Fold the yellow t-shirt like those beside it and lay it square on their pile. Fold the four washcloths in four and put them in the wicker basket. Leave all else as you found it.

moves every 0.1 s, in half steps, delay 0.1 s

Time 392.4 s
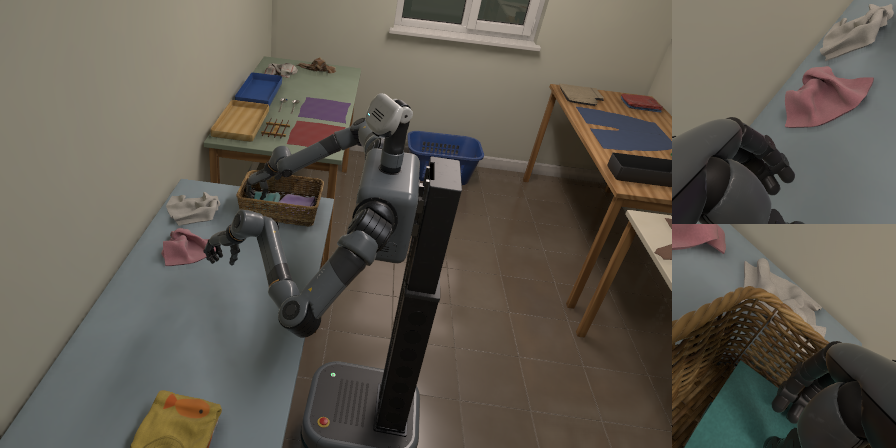C534 R441811736503600500400503505022t517529623i525567624m506568624r486568621e544722730 L433782599500600500588500452035t517479623i526427624m506427624r485427621e498754510

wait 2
Rm500501500
hold
R501506501
R501514501
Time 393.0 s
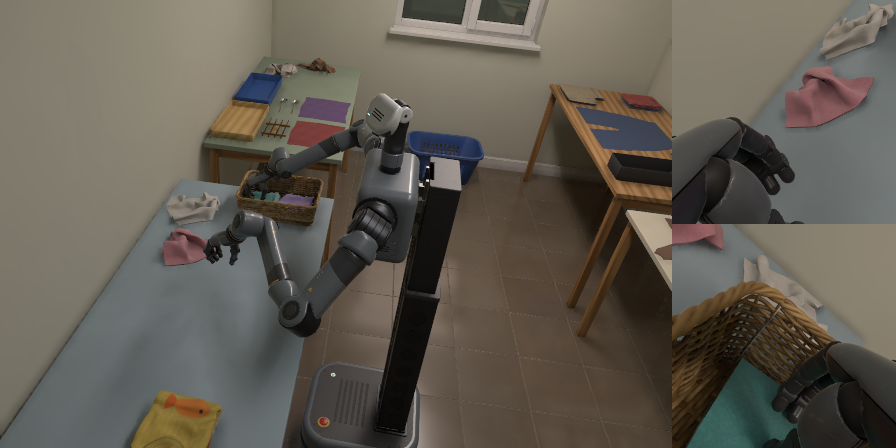C534 R441812736503600500400503506026t517526624i525568625m506568625r486568621e544723729 L433782599500600500588500453035t517479623i526427624m506427624r485427621e498754510

R501518501
R500516500
R500512500t500499500
R500508500500500497500m500501500
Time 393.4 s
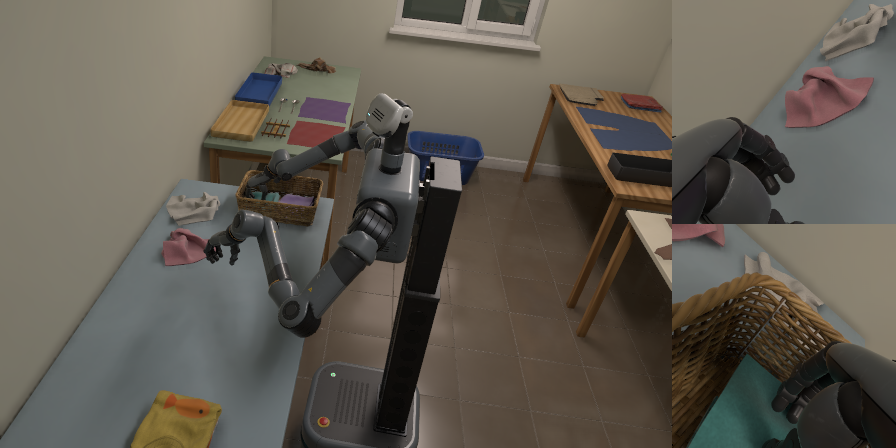C534 R441814736502600500400502506025t517526624i525568625m506568625r486568621e544725729 L433782599500600500588500452035t517479623i526427624m506427624r485427621e498754510

Ri500500499
hold
R500506500
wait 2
Rm500502501
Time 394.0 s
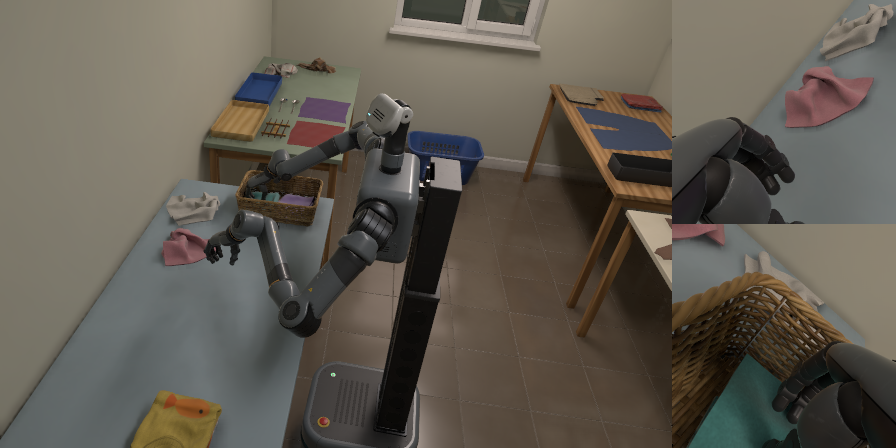C534 R441814736503600500400503506026t517526624i525568625m506568624r486568621e543724729 L433782599500600500588500453035t517479623i526427624m506427624r485427621e498754510

Ri500501501
Rt499499500
Rm500502500
Rm500503500
Rt500498500
R503506500 L499500501
R506508500
R506508500498500496500
R507508498
hold
